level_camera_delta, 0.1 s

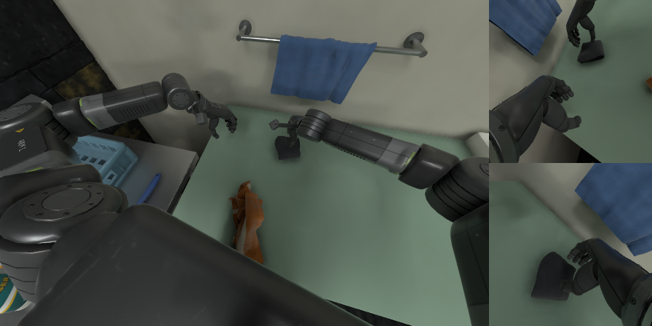R 179 493 449, 1 99 11, 11 -11 99, 48, tips 15 16 124, 21 78 125, 4 79 125, -13 79 121, -28 81 110. L -83 446 436, 0 100 0, -85 0 -52, 46, tips 15 -16 124, 21 -77 125, 4 -77 125, -13 -78 121, -28 -80 109. Base. Head 26 54. Camera 578, -1 83 55, 100 1 0

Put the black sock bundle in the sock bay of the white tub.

R500502499500499500500t500500500i500500500m500500500r500500500l500500500 L500500500500500500501t500500500i500501500m500500500r500501500l500500500 B500500500
